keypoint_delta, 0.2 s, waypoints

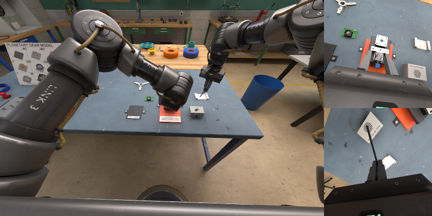R 258 391 508, 0 100 0, -80 0 60, 3. L 43 428 449, 2 70 71, 100 0 -3, 36. Base. Head 1 48. Camera 522, 0 74 67, 100 0 0

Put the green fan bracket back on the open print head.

R499500500498499502505499497 L464488520505500500495500500 B500500500
